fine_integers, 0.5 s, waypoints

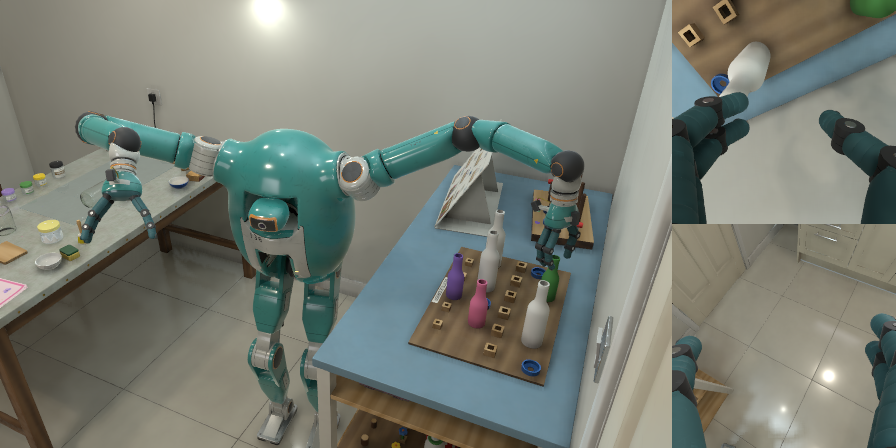R 532 -201 349, 72 27 -64, 35 -94 0, 126, tips 0 -75 146, 12 74 147, -12 74 147. L 202 779 244, 8 9 -99, -76 65 0, 55, tips 0 36 145, 12 -35 147, -12 -35 147. Base. Camera 1459 595 1037, -82 -25 -51, -28 96 -1
53164,-20072,34869,-26775,-4896,-12452,12610,0,-7496,14555,1152,7370,14671,-1151,7371,14671,20205,77939,24417,-12678,27520,707,5470,0,3649,14535,1152,-3514,14679,-1151,-3548,14680,0,0,0

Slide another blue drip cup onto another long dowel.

53221,-20056,34844,-26776,-4898,-12444,12610,0,-7487,14560,1152,7360,14675,-1152,7360,14675,28857,77080,20976,-11546,28091,661,5517,0,3606,14541,1152,-3547,14683,-1151,-3560,14687,-10,4,1
